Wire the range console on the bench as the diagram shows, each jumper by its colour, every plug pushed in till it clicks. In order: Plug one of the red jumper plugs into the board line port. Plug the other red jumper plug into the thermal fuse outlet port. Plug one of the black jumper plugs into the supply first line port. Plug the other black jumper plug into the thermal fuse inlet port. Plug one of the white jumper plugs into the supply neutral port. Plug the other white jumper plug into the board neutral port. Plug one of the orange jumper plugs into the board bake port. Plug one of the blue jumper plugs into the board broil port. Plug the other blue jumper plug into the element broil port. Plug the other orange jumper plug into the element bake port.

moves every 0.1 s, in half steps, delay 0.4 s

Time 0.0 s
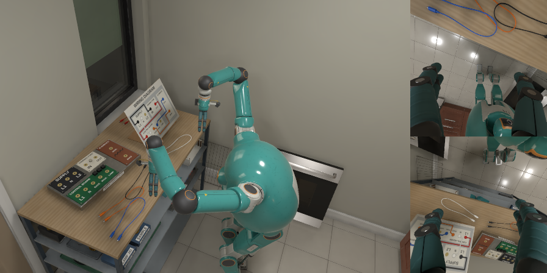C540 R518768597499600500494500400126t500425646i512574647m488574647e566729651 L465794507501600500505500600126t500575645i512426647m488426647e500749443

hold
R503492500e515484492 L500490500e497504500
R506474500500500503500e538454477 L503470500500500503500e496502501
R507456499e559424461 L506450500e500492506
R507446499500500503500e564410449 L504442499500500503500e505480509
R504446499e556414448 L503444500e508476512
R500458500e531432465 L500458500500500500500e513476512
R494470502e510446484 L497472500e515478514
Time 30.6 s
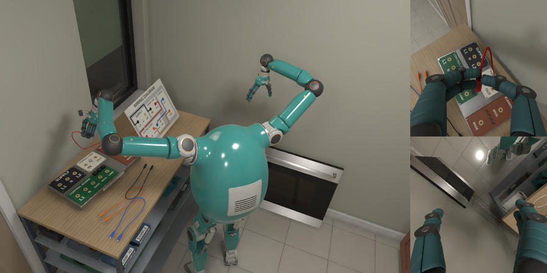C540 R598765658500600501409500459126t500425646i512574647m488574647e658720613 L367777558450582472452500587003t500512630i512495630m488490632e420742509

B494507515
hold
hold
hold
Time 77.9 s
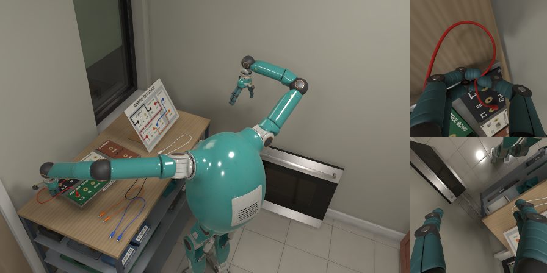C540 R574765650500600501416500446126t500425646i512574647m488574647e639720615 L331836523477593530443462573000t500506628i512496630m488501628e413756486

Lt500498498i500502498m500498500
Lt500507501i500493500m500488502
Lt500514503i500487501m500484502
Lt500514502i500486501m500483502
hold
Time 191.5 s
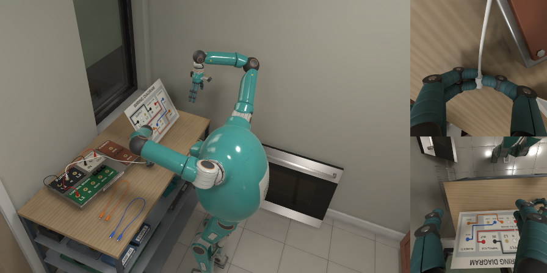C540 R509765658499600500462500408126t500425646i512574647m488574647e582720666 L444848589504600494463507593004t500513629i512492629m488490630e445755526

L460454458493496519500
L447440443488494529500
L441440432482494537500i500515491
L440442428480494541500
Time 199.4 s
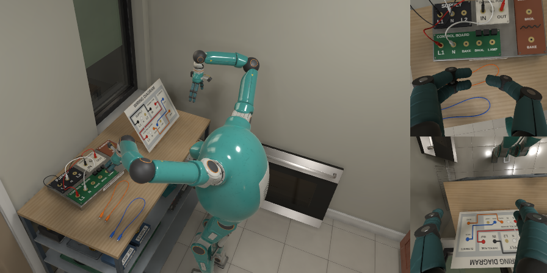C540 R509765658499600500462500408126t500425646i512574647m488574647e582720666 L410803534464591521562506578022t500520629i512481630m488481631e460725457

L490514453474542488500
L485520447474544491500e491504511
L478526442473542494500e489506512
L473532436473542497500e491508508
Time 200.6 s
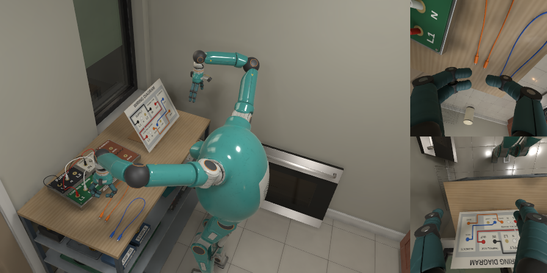C540 R509765658499600500462500408126t500425646i512574647m488574647e582720665 L401821499491598483599507490022t500520629i512481630m488481631e454734459

hold
L500500500
hold
L500502503
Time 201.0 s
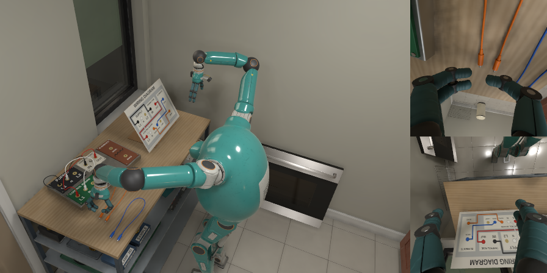C540 R509765658499600500462500408126t500425646i512574647m488574647e582720665 L397838493488597478597507478022t500520629i512481630m488481631e449741461

L502518514
L503532524499498498500
L502536520
L499532511
L495524504
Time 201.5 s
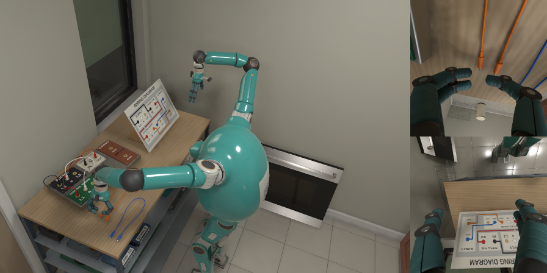C540 R509765658499600500462500408126t500425646i512574647m488574647e582720665 L397840493488597478597508479022t500520629i512481630m488481631e449742462

L489512502
L487512503
L487516501
L493514498
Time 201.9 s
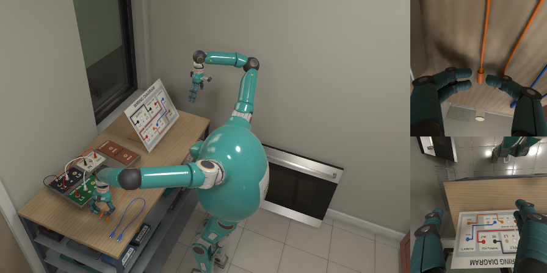C540 R509765658499600500462500408126t500425646i512574647m488574647e582720665 L398847497489597477598506479022t500520629i512481630m488481631e446746466

Lt500500501
hold
Li500498502
L499508496500500500500
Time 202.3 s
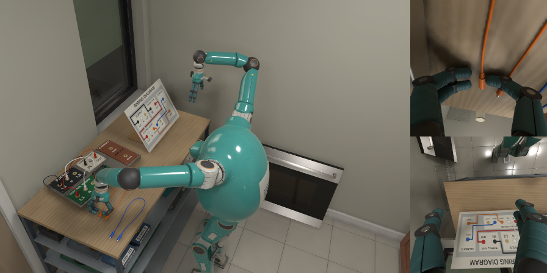C540 R509765658499600500462500408126t500425646i512574647m488574647e582720665 L395849498489597477598506480021t500520629i512482630m488481631e445748469

Lt500497501i500502502m500504500
Lt500496501i500503501m500505500
Lt500496501i500504501m500505500
Lt500497501i500504501m500505500
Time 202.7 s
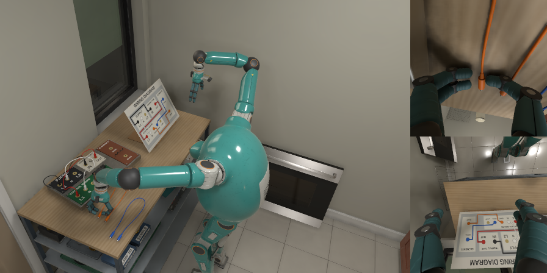C540 R509765658499600500462500408126t500425646i512574647m488574647e582720665 L395849498489597478598507479021t500520629i512482629m488481631e445748469

Lt500497501m500505500
Li500503502m500505500
Lt500497500i500503501m500505500
Lt500502500i500504501m500500499
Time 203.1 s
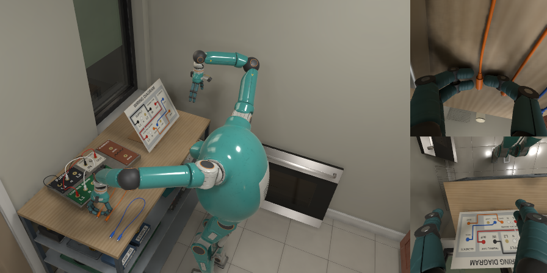C540 R509765658499600500462500408126t500425646i512574647m488574647e582720665 L394849498488597478598507479013t500516629i512485629m488486631e445749468

Li500504501m500499499
hold
Li500503502m500499500
Lt500497499i500500501m500503499
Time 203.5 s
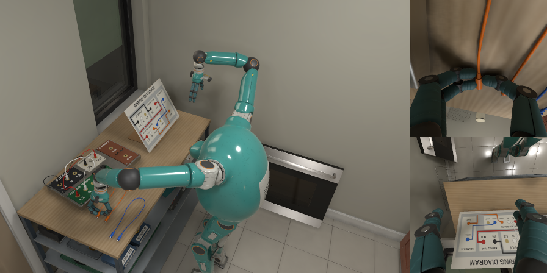C540 R509765658499600500462500408126t500425646i512574647m488574647e582720665 L394849498488597478598507479007t500513629i512489629m488490631e445748468

Lt500489495i500505498m500508496
Lt500483490i500510494m500513492
Lt500483489i500512493m500515491
hold
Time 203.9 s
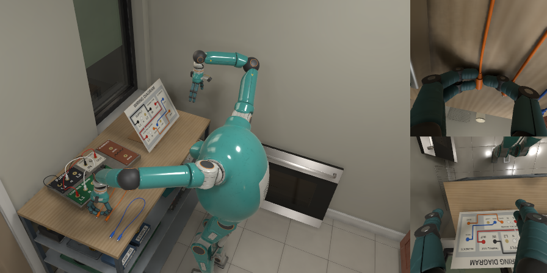C540 R509765658499600500462500408126t500425646i512574647m488574647e582720665 L394849498488597478598507480008t500515629i512492629m488489630e445749468

Lt500483489i500512494
hold
hold
L506466500500496500500
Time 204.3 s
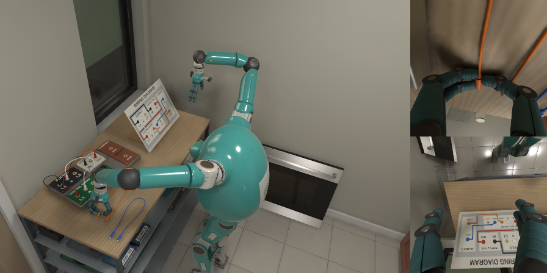C540 R509765658499600500462500408126t500425646i512574647m488574647e582720665 L394850498488597478598507480004t500512628i512492628m488489630e445749468

L508428506502490499500
L509416513509476498500t500484489m500515492
L516430518516460497500t500487492i500510496m500513494e517466485
L516444521518452500500
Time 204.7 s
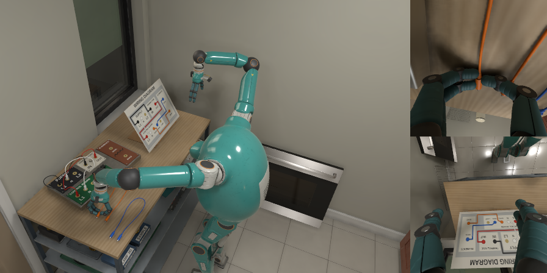C540 R509765658499600500462500408126t500425646i512574647m488574647e582720665 L395849497489597477598507480004t500512629i512492629m488489630e445749468

L515454524520452501500i500510495
L517460525520454501500t500486491m500513493
L517462525520452504500
L517468528518452505500
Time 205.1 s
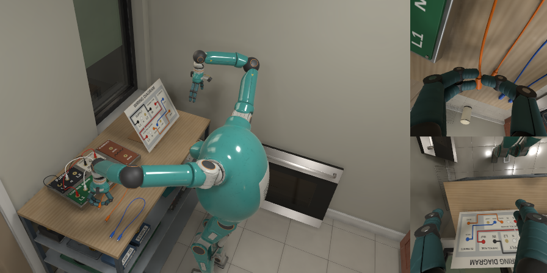C540 R509765658499600500462500408126t500425646i512574647m488574647e582720665 L397832501494598484600507503004t500512630i512493630m488490631e448741465

L516472531519454507500
L516474531519454510500e518482481
L516476531518452511500e517482485
L518478532516452512500e515482490
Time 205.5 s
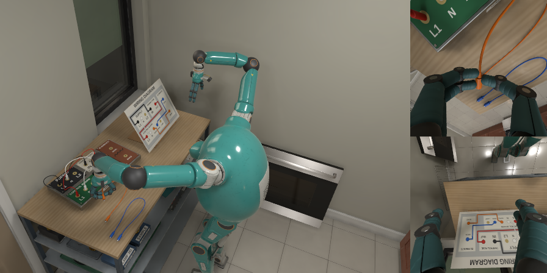C540 R509765658499600500462500408126t500425646i512574647m488574647e582720665 L401823507495600496592507540004t500512630i512493630m488490631e452737460

L516482534516454515500e513482494
L513482533515454517500
L512484535513454518500
L512486538513454521500
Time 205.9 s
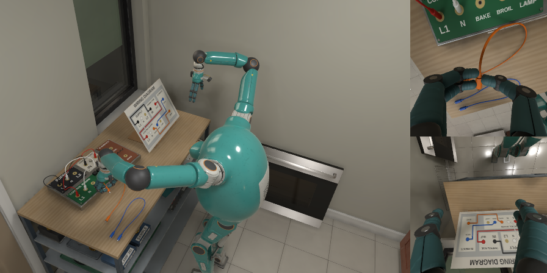C540 R509765658499600500462500408126t500425646i512574647m488574647e582720666 L404818514486599506571505570004t500512630i512493630m488490631e456733456

L509488537511454522500
L506488537510454523500
L503490537505454524500
L499492538504454526500e478480572
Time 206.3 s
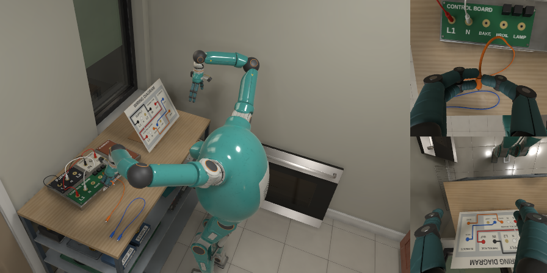C540 R509765658499600500462500408126t500425646i512574647m488574647e582720665 L407814522470595509542505590004t500512630i512493630m488490631e458729456

L497494540504454529500
L492496539501456531500
L483500536496460532500
L469504535495472539500
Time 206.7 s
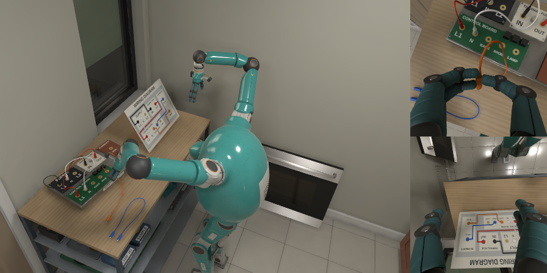C540 R509765658499600500462500408126t500425646i512574647m488574647e582720665 L408811530452588500509505600004t500512630i512493630m488490631e455726464

L455508534491482545500
L438518523491492548500t500485490i500511494m500514492e481538591
L420528509490498549500
L410542494488502547500t500483489i500512493m500515491
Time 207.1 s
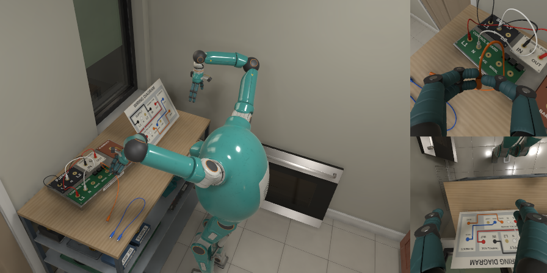C540 R509765658499600500462500408126t500425646i512574647m488574647e582720665 L404810537434573482478504597004t500512630i512493630m488490631e450724484

L412556484487502540500t500482487i500514492m500517490
L436562482493500525500t500481486i500514491m500518489
L464558486498500513500
L485536492t500482487i500513492m500517490
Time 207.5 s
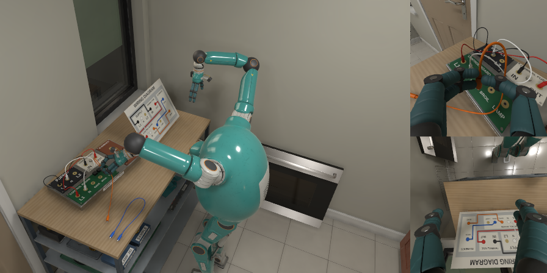C540 R509765658499600500462500408126t500425646i512574647m488574647e582720665 L389814541414544474471501596004t500512630i512493630m488490631e445732503

Lt500485490i500511494m500514492
Li500510494
hold
L499502498
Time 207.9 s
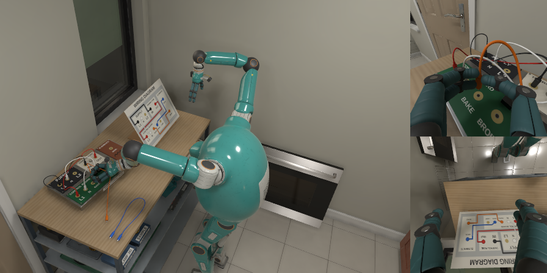C540 R509765658499600500462500408126t500425646i512574647m488574647e582720666 L377826538408527472471501596004t500512630i512493630m488490632e441749510

hold
hold
hold
L501510502498500504500
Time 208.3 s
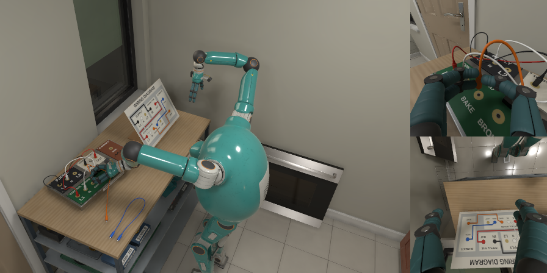C540 R509765658499600500462500408126t500425646i512574647m488574647e582720666 L377827538408528472472501596004t500512630i512493630m488490632e441751510

L500522503498500510500
L500526503
L500520500
L500516500
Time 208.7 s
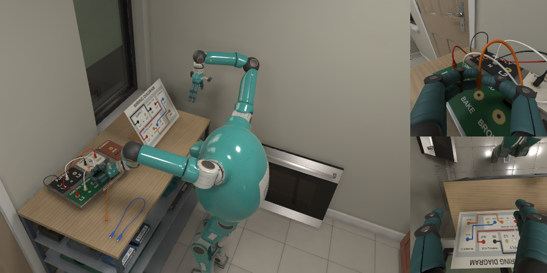C540 R509765658499600500462500408126t500425646i512574647m488574647e582720666 L376827538408527472471501596004t500512630i512493630m488490632e441751510

L503516500
L503516500499500498500
L504520499i500511493
L506524498499500496500t500483488i500513492m500516490
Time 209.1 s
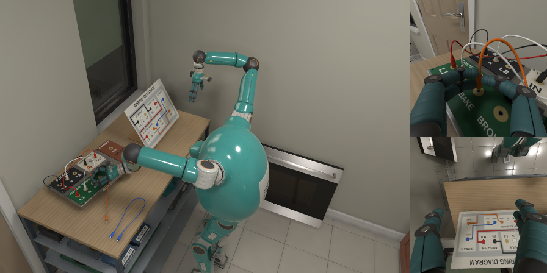C540 R509765658499600500462500408126t500425646i512574647m488574647e582720666 L376832538407523472471501596004t500512630i512493630m488490632e441756513

L507526496499500493500t500481486i500514491m500517489
L506526495t500480485i500514491m500518489e500508506
L508530493
L508532493
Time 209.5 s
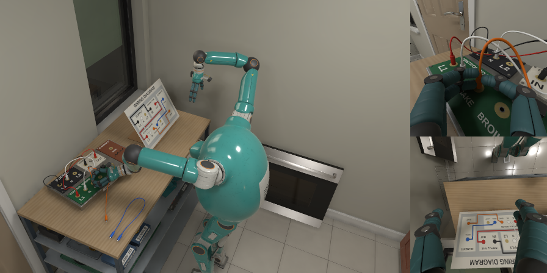C540 R509765658499600500462500408126t500425646i512574647m488574647e582720665 L377834539407523472472501596004t500512630i512493630m488490632e441758514

L506528495
L505518496499500496500
L500510497500500497500
hold
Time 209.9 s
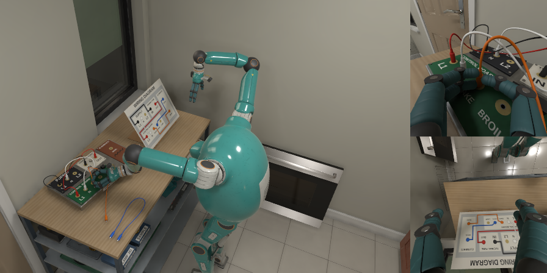C540 R509765658499600500462500408126t500425646i512574647m488574647e582720665 L377835539407524472471501596004t500513631i512493631m488490631e441759514

L500508497
hold
hold
Li500515490
